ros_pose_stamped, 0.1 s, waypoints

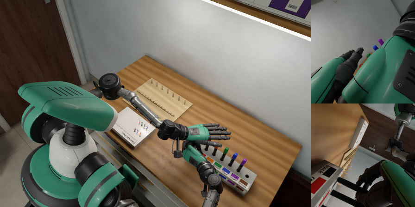R 495 -256 117, 86 43 -27, -45 89 0, 8, tips 16 34 124, 25 57 126, 5 57 124, -10 43 56, -22 41 51. L 525 -300 119, 37 -27 -89, -69 56 -46, 30, tips 55 -104 74, 26 -144 97, 5 -154 102, -18 -145 97, -40 -123 85. Base. Camera -3 -497 970, 48 46 -75, 71 -71 2
right_pose: {position: {x: 0.4954, y: -0.2559, z: 0.1169}, orientation: {x: -0.183, y: 0.774, z: 0.140, w: 0.590}}
right_gripper: {position: 0.0081}
right_thumb: {thumb_x: 0.0156, thumb_y: 0.0340, thumb_z: 0.1241}
right_index: {index_x: 0.0246, index_y: 0.0574, index_z: 0.1255}
right_middle: {middle_x: 0.0051, middle_y: 0.0567, middle_z: 0.1239}
right_ring: {ring_x: -0.0099, ring_y: 0.0432, ring_z: 0.0561}
right_little: {little_x: -0.0220, little_y: 0.0415, little_z: 0.0508}
left_pose: {position: {x: 0.5254, y: -0.3003, z: 0.1194}, orientation: {x: -0.422, y: 0.876, z: -0.208, w: 0.108}}
left_gripper: {position: 0.0297}
left_thumb: {thumb_x: 0.0553, thumb_y: -0.1039, thumb_z: 0.0745}
left_index: {index_x: 0.0265, index_y: -0.1437, index_z: 0.0969}
left_middle: {middle_x: 0.0047, middle_y: -0.1536, middle_z: 0.1019}
left_ring: {ring_x: -0.0178, ring_y: -0.1447, ring_z: 0.0972}
left_little: {little_x: -0.0398, little_y: -0.1230, little_z: 0.0853}
base: {forward: 0.0000, left: 0.0000, turn_left: 0.000}

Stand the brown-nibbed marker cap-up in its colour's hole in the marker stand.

right_pose: {position: {x: 0.4973, y: -0.2565, z: 0.1162}, orientation: {x: -0.183, y: 0.775, z: 0.142, w: 0.588}}
right_gripper: {position: 0.0000}
right_thumb: {thumb_x: 0.0156, thumb_y: 0.0500, thumb_z: 0.1191}
right_index: {index_x: 0.0235, index_y: 0.0523, index_z: 0.1238}
right_middle: {middle_x: 0.0053, middle_y: 0.0495, middle_z: 0.1205}
right_ring: {ring_x: -0.0100, ring_y: 0.0434, ring_z: 0.0560}
right_little: {little_x: -0.0217, little_y: 0.0415, little_z: 0.0507}
left_pose: {position: {x: 0.5300, y: -0.3012, z: 0.1152}, orientation: {x: -0.423, y: 0.874, z: -0.213, w: 0.106}}
left_gripper: {position: 0.0292}
left_thumb: {thumb_x: 0.0558, thumb_y: -0.1039, thumb_z: 0.0746}
left_index: {index_x: 0.0264, index_y: -0.1434, index_z: 0.0967}
left_middle: {middle_x: 0.0047, middle_y: -0.1537, middle_z: 0.1018}
left_ring: {ring_x: -0.0179, ring_y: -0.1450, ring_z: 0.0973}
left_little: {little_x: -0.0400, little_y: -0.1233, little_z: 0.0850}
base: {forward: -0.0001, left: -0.0001, turn_left: 0.000}
